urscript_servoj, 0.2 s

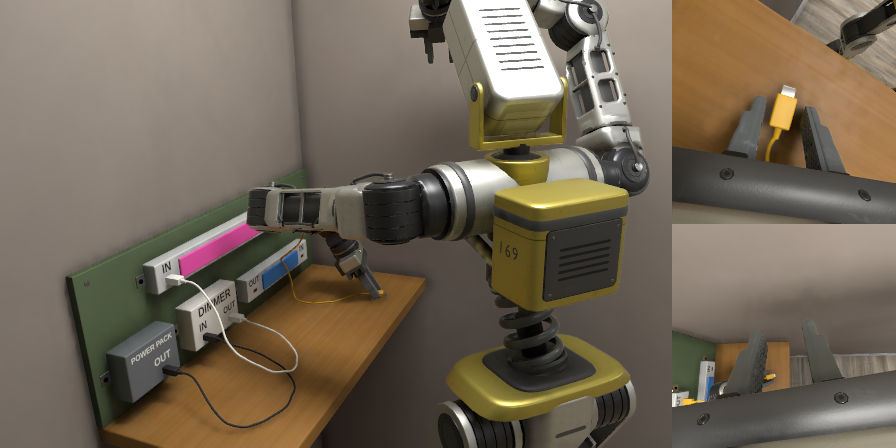R joints 154 7 -99 72 -73 114 91, 393 -65 565, 54 -39 -75, -59 -81 0, 34. L joints 81 30 -107 76 -59 60 -83, 462 77 17, -22 -46 -86, -90 44 0, 34. Torso joints 448. Base. Camera -738 595 614, 90 -32 -31, -35 -94 -5
servoj([2.6825, 0.1140, -1.7215, 1.2653, -1.2676, 1.9919, 1.5807]) # right
rq_move(177) # right
servoj([1.4200, 0.5266, -1.8603, 1.3249, -1.0331, 1.0512, -1.4553]) # left
rq_move(177) # left
set_torso([0.448])
set_base([0.000, 0.000, 0.0000])

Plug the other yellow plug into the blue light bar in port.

servoj([1.4196, 0.5265, -1.8602, 1.3232, -1.0328, 1.0518, -1.4562]) # left
rq_move(255) # left
set_base([0.000, 0.000, -0.0004])
